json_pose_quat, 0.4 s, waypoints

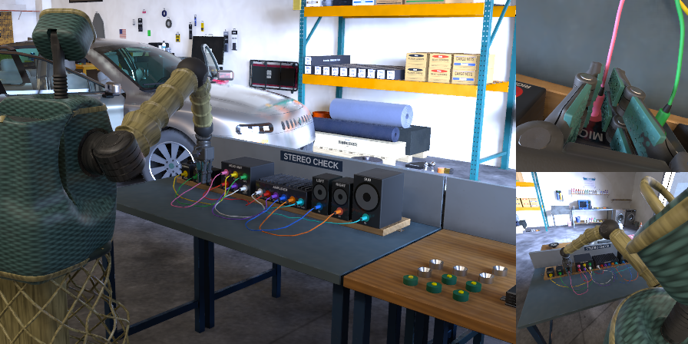R 878 63 67, -1 -1 -100, 19 98 -1, 11. Camera -1291 -1556 711, 83 51 -22, 53 -85 1
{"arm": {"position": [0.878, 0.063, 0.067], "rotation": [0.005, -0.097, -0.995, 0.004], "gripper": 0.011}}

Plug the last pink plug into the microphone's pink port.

{"arm": {"position": [0.891, 0.061, 0.067], "rotation": [0.000, -0.096, -0.995, 0.003], "gripper": 0.000}}
